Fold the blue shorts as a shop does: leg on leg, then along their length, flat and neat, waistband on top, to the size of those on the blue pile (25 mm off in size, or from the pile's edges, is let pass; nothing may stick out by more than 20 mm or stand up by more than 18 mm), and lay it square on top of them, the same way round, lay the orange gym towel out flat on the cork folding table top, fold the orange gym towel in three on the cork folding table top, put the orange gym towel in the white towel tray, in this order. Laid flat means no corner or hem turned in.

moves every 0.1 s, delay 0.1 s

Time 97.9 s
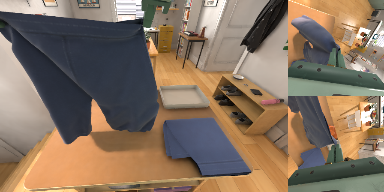C539 R501508334485575565500434575002e578487282 L413509329502574567493434574003e376520259 E497538

hold
hold
hold
hold
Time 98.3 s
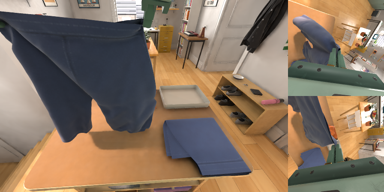C539 R501508334485575565500434575002e578487282 L413509329502574567493434574003e376520259 E497538

hold
hold
hold
hold
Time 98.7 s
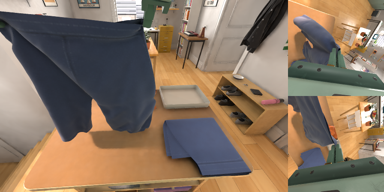C539 R501508334485575565500434575002e578487282 L413509329502574567493434574003e376520259 E497538

hold
hold
hold
hold
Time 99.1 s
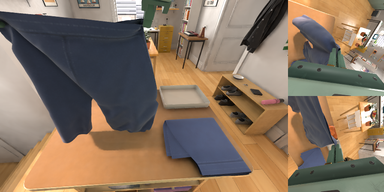C539 R501508334485575565500434575002e578487282 L413509329502574567493434574003e376520259 E497538

hold
hold
hold
hold
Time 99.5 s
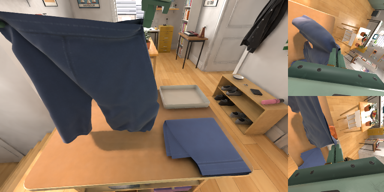C539 R501508334485575565500434575002e578487282 L413509329502574567493434574003e376520259 E497538

hold
hold
hold
hold
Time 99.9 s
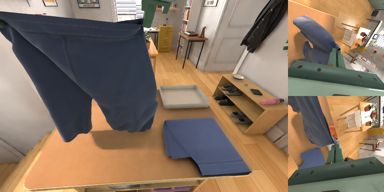C539 R501508334485575565500434575002e578487282 L413509329502574567493434574003e376520259 E497538

hold
hold
hold
hold
